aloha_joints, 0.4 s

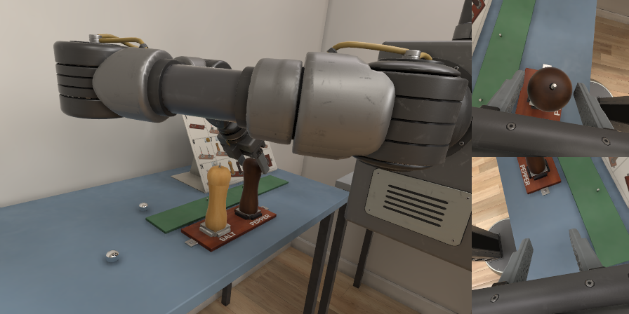R joints 113 64 -118 124 -41 21 -109, 440 -242 163, 5 64 -76, 100 -8 0, 52. L joints 90 32 -88 121 -52 2 -89, 449 22 157, 1 -64 -77, -100 -2 0, 69. Torso joints 728. Camera -19 605 392, 65 -71 -28, -72 -69 9
[1.574, 0.566, -1.528, 2.108, -0.910, 0.027, -1.559, 0.63, 1.976, 1.121, -2.058, 2.167, -0.715, 0.361, -1.896, 0.47, 0.728]

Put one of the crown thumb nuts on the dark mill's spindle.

[1.602, 0.614, -1.509, 2.134, -0.924, 0.071, -1.552, 0.63, 1.977, 1.120, -2.057, 2.170, -0.715, 0.359, -1.893, 0.47, 0.728]
